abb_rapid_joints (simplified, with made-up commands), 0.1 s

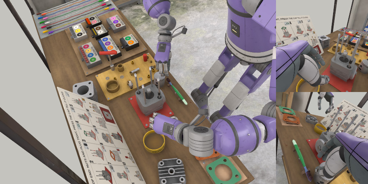R joints 101 60 -126 137 2 -36 82, 326 -78 84, 2 21 -98, 75 65 15, 24, tips 15 28 124, 24 66 125, 7 66 125, -10 40 66. L joints 47 41 -16 90 95 -75 -16, 479 170 153, -29 -55 -78, -78 61 -14, 28, tips 15 -25 125, 21 -69 125, 4 -68 125, -13 -69 122. Torso joints 466. Base. Camera 678 537 891, -18 -57 -80, -89 43 -11
T_ROB_R: MoveAbsJ [100.9,60.3,-125.7,137.3,2.0,-36.0,81.5], v10, fine, tool0;
T_ROB_R: g_MoveTo 23.5;
T_ROB_R: Set_thumb [14.8,27.7,123.9];
T_ROB_R: Set_index [23.9,66.1,125.4];
T_ROB_R: Set_middle [6.5,66.5,125.1];
T_ROB_R: Set_ring [-9.8,40.4,65.6];
T_ROB_L: MoveAbsJ [46.5,40.6,-15.8,89.7,94.7,-75.0,-15.9], v10, fine, tool0;
T_ROB_L: g_MoveTo 28.5;
T_ROB_L: Set_thumb [15.3,-24.8,124.6];
T_ROB_L: Set_index [20.8,-68.6,125.0];
T_ROB_L: Set_middle [3.7,-68.0,125.1];
T_ROB_L: Set_ring [-12.6,-69.2,121.7];
Set_torso [465.7];
Set_base [0.0,0.0,0.0];

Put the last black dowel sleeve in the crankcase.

T_ROB_R: MoveAbsJ [105.9,63.6,-130.0,135.4,10.0,-25.5,67.1], v200, fine, tool0;
T_ROB_R: g_MoveTo 23.9;
T_ROB_R: Set_thumb [14.9,27.5,123.9];
T_ROB_R: Set_index [23.9,66.6,124.7];
T_ROB_R: Set_middle [6.8,66.4,125.1];
T_ROB_R: Set_ring [-9.9,40.7,65.1];
T_ROB_L: MoveAbsJ [46.7,40.6,-15.7,89.9,94.7,-75.0,-15.7], v10, fine, tool0;
T_ROB_L: g_MoveTo 28.7;
T_ROB_L: Set_thumb [15.4,-24.9,124.6];
T_ROB_L: Set_index [20.7,-67.7,125.0];
T_ROB_L: Set_middle [3.7,-68.1,125.1];
Set_torso [464.7];
Set_base [-0.1,0.0,0.0];
